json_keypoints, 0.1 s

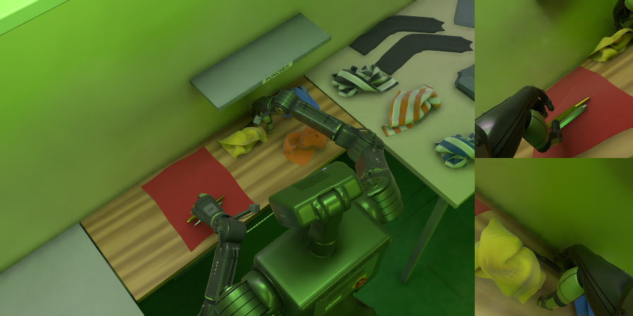R 625 -316 825, -1 0 -100, 100 1 -1, 54, tips 16 0 125, 15 94 125, 6 43 74, -10 40 66, -21 39 60. L 451 50 847, 35 -1 -94, -94 2 -35, 10, tips 18 -29 107, 18 -65 107, 6 -43 74, -10 -40 66, -21 -39 60. Base. Camera -325 439 2433, 46 -31 -83, -62 -79 -5
{"right": {"points": [626.1, -315.6, 945.5, 588.1, -315.8, 825.8, 662.2, -315.4, 825.2], "thumb": [16.5, -0.5, 124.8], "index": [15.5, 94.1, 125.4], "middle": [6.3, 43.3, 73.8], "ring": [-9.6, 40.3, 65.7], "little": [-21.5, 39.1, 59.7]}, "left": {"points": [409.0, 51.3, 959.1, 437.4, 50.1, 841.6, 465.0, 49.5, 852.0], "thumb": [17.5, -29.3, 106.5], "index": [18.1, -64.6, 107.4], "middle": [6.4, -43.1, 73.8], "ring": [-9.9, -40.2, 66.3], "little": [-21.5, -39.2, 59.8]}, "base": [0.0, 0.0, 0.000]}

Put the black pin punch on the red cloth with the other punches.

{"right": {"points": [627.4, -315.6, 948.3, 589.3, -315.8, 828.6, 663.4, -315.4, 828.0], "thumb": [14.7, -0.4, 124.7], "index": [14.9, 93.6, 125.5], "middle": [6.3, 43.2, 74.1], "ring": [-9.6, 40.4, 65.8], "little": [-21.3, 39.1, 59.8]}, "left": {"points": [409.9, 68.6, 972.2, 432.1, 67.4, 853.3, 460.7, 65.6, 862.4], "thumb": [17.4, -29.3, 106.6], "index": [18.0, -64.6, 107.5], "middle": [6.4, -43.2, 73.5], "ring": [-10.0, -40.3, 65.7], "little": [-21.3, -39.3, 59.8]}}
